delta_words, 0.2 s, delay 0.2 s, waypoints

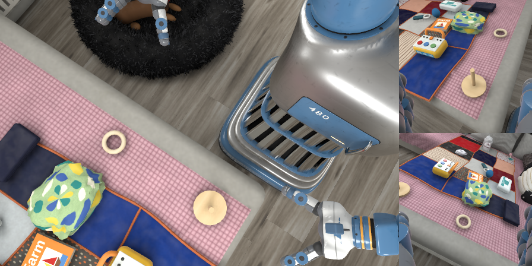R -146 565 366, -32 39 -86, -94 -23 24, 115, tips 0 -72 116, 15 70 117, -15 70 117. L 196 614 -73, -86 51 3, 7 6 100, 115, tips 0 72 116, 15 -71 117, -15 -71 117. Camera 939, 0 98 20, 100 0 0

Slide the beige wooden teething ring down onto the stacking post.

R down 30 L down 30
